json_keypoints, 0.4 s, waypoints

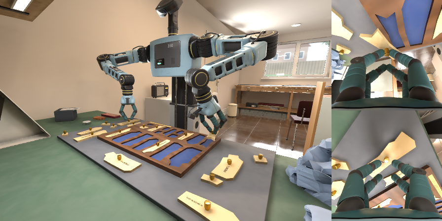R 304 -147 59, 0 0 -100, -76 65 0, 20, tips 18 -19 131, 19 18 131, -19 18 131, -19 -18 131. L 290 383 92, -43 20 -88, -43 -90 0, 7, tips 19 12 130, 19 -12 130, -19 -6 128, -19 6 128. Base. Camera 866 580 281, -77 -60 -20, -62 79 0
{"right": {"points": [304.2, -146.6, 178.6, 319.7, -160.2, 58.7, 289.1, -133.8, 58.5], "thumb": [18.3, -18.6, 131.4], "index": [18.6, 18.0, 130.9], "middle": [-18.6, 18.2, 130.9], "ring": [-18.6, -18.3, 131.2]}, "left": {"points": [340.7, 358.6, 197.7, 283.7, 370.5, 91.9, 295.4, 395.1, 91.8], "thumb": [18.7, 11.6, 130.4], "index": [18.6, -11.9, 130.5], "middle": [-18.6, -6.2, 128.1], "ring": [-18.6, 5.6, 128.2]}, "base": [0.0, 0.0, 0.000]}

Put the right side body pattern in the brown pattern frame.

{"right": {"points": [304.0, -147.1, 178.3, 319.6, -160.7, 58.4, 288.9, -134.4, 58.3], "thumb": [18.3, -18.5, 131.5], "index": [18.6, 17.6, 130.9], "middle": [-18.6, 17.8, 131.0], "ring": [-18.6, -17.8, 130.8]}, "left": {"points": [333.9, 331.8, 172.5, 283.0, 357.1, 66.4, 295.1, 373.1, 66.3], "thumb": [18.7, 2.0, 126.5], "index": [18.6, 3.1, 123.5], "middle": [-18.6, 1.3, 124.0], "ring": [-18.6, -2.2, 124.2]}, "base": [-0.1, 0.1, 0.000]}
